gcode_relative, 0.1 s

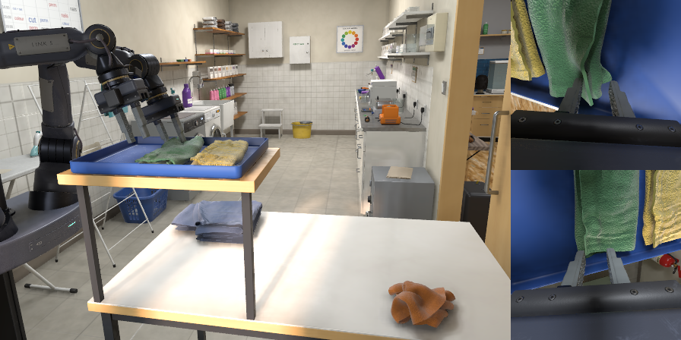R 529 -95 1248, 31 0 -95, 95 1 31, 30. L 528 109 1193, 34 0 -94, -94 -1 -34, 37. Base. Camera 1023 -952 1415, -23 94 -27, 97 23 -3

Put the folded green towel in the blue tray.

T2 G91 G1 X1.6 Y-0.3 Z-0.6 A-0.1 B1.2 C0.0 S32.3
